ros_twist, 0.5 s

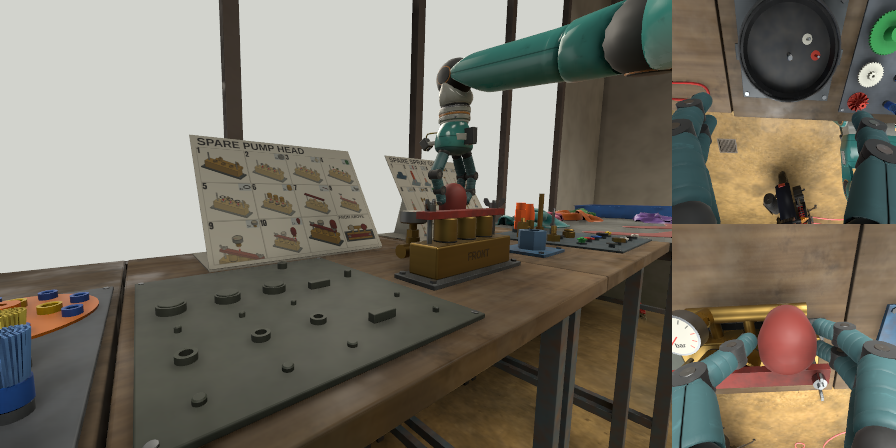R 522 -589 128, 0 -1 -100, 1 -100 1, 52, tips 0 -34 145, 12 34 147, -12 34 147. L 400 484 192, 0 0 -100, 0 -100 0, 126, tips 0 75 145, 12 -74 147, -12 -74 147. Base. Head -34 6. Camera 163 -52 132, 82 -56 -10, -57 -82 0

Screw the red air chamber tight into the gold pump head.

right_twist: {linear: {x: -0.002, y: -0.003, z: 0.000}, angular: {x: 0.00, y: 0.00, z: 2.18}}
right_gripper: {position: 0.052}
right_thumb: {thumb_x: 0.000, thumb_y: 0.000, thumb_z: 0.000}
right_index: {index_x: 0.000, index_y: 0.000, index_z: 0.000}
right_middle: {middle_x: 0.000, middle_y: 0.000, middle_z: 0.000}
left_twist: {linear: {x: 0.000, y: 0.000, z: 0.000}, angular: {x: 0.00, y: 0.00, z: 0.00}}
left_gripper: {position: 0.126}
left_thumb: {thumb_x: 0.000, thumb_y: 0.000, thumb_z: 0.000}
left_index: {index_x: 0.000, index_y: 0.000, index_z: 0.000}
left_middle: {middle_x: 0.000, middle_y: 0.000, middle_z: 0.000}
cmd_vel: {linear: {x: 0.000, y: 0.000}, angular: {z: 0.000}}
head: {pan: 0.00, tilt: 0.00}
